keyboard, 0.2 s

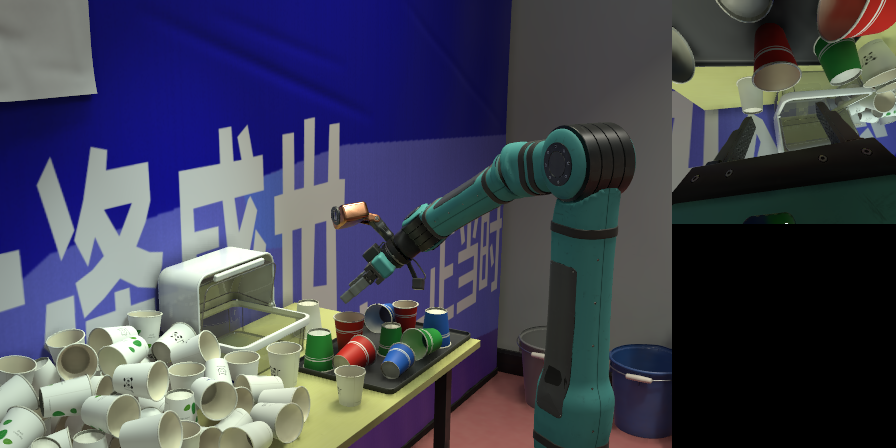R 33 597 1900, -72 68 16, -22 0 -98, 85. Camera 1462, 0 23 97, 100 0 0

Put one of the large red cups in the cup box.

> f11
